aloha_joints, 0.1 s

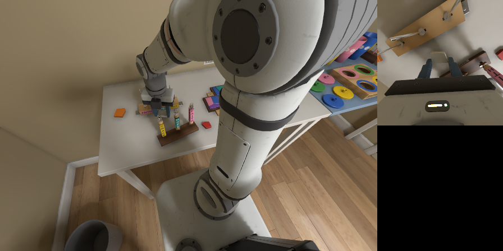R joints -18 1 128 0 51 41, 399 112 51, 0 0 -100, -39 -92 0, 42. Torso joints 307. Camera -8 128 527, 54 -18 -82, -31 -95 0
[-0.318, 0.016, 2.230, 0.004, 0.893, 0.718, 0.38, 0.307]

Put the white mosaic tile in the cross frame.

[-0.172, -0.009, 2.224, -0.001, 0.926, 0.576, 0.32, 0.307]
